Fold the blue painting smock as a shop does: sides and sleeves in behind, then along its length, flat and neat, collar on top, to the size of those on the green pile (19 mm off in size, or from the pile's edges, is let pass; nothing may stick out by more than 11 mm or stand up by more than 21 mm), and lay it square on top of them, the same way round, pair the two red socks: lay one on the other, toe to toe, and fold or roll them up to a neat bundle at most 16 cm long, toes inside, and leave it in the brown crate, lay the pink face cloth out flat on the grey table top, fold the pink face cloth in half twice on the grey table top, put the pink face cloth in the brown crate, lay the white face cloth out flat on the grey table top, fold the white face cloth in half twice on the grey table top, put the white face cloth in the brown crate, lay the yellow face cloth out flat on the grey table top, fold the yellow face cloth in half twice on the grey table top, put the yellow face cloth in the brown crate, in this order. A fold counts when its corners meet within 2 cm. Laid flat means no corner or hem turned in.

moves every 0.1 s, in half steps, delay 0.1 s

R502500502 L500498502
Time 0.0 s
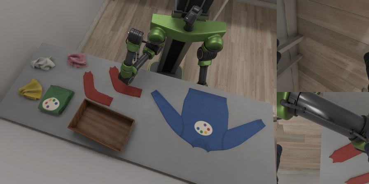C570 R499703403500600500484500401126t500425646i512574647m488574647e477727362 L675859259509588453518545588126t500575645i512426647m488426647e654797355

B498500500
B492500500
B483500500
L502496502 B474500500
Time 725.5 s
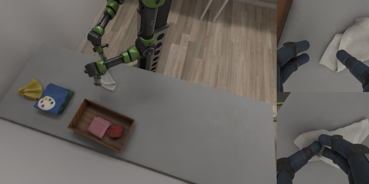C570 R427741408522590461544455422000t500490645i512502645m488503645e462656487 L423728354486598483504518598042t500530646i512471646m488471647e511657378

R503534527508502503500 L476526559502524488500
R501532529507502505500 L476526557504524489500
R499532530509502506500 L479526553506524487500
R497532530509500506500 L479526551506524487500
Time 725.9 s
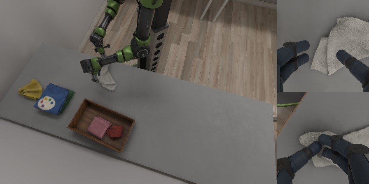C570 R427747413519592465544460419000t500490645i512502645m488503645e463656487 L419734364491599486520516597042t500530646i512471646m488471647e503657375

R495530528509500506500 L482522548506524489500
R497520518 L488514532505516493500
R500508510504500503500 L495506515
L501502504502502500500
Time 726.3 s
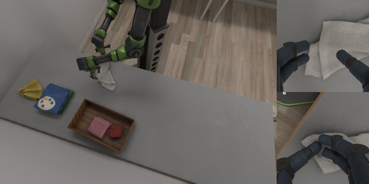C570 R426752417516594469545465418000t500490645i512502645m488503645e462656487 L416737371496599489532511594042t500530646i512471646m488471647e494656375

hold
hold
hold
R500500500
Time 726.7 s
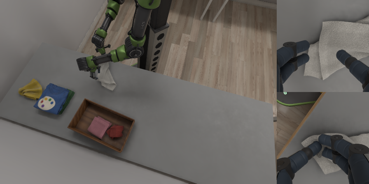C570 R426752417516594470545466418000t500490645i512502645m488503645e462656487 L416738371496599490533511594042t500530646i512471646m488471647e494656375

hold
L500500498
hold
hold
hold
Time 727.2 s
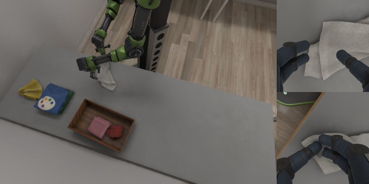C570 R426752417516594470545466417000t500490645i512502645m488503645e462656487 L415738371496599490533511594042t500530646i512471646m488471647e494656374

L498500510511500496500
L497502518522500492500
L494502523528500489500
L494504525531500487500
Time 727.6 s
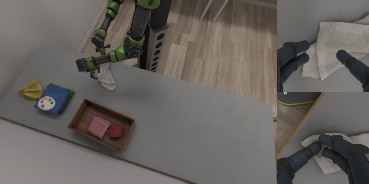C570 R426752417516594470545466417000t500490645i512502645m488503645e462656487 L415738373499600498533502594042t500530646i512471646m488471647e489655373

L493504527532500489500
L496504526530500489500
L497502518521500494500
hold
